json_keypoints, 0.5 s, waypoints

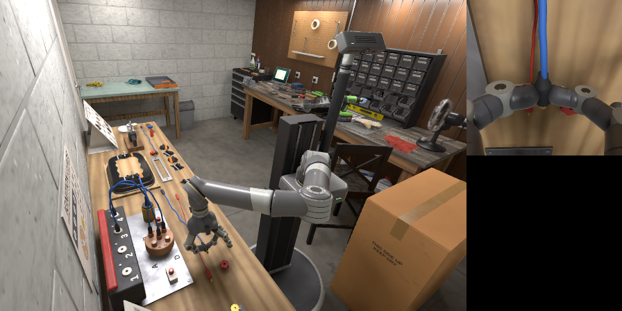R 156 -561 62, 13 7 -99, -12 99 5, 9, tips 0 -18 157, 30 105 172, 0 14 160, -30 94 177. Base. Camera 789 -748 867, -79 36 -49, 38 92 5
{"arm": {"points": [141.2, -568.6, 181.3, 158.0, -574.7, 61.8, 154.4, -546.5, 63.2], "thumb": [0.0, -17.8, 156.6], "index": [30.3, 105.2, 171.5], "middle": [0.0, 14.0, 160.1], "ring": [-30.3, 93.9, 176.8]}, "base": [0.0, 0.0, 0.000]}

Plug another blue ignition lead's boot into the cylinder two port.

{"arm": {"points": [236.6, -478.1, 260.2, 215.4, -490.6, 142.3, 209.7, -471.4, 143.0], "thumb": [0.0, -0.9, 146.7], "index": [30.3, 98.1, 175.3], "middle": [0.0, -15.0, 140.2], "ring": [-30.3, 93.7, 176.6]}, "base": [-0.1, 0.0, -0.001]}
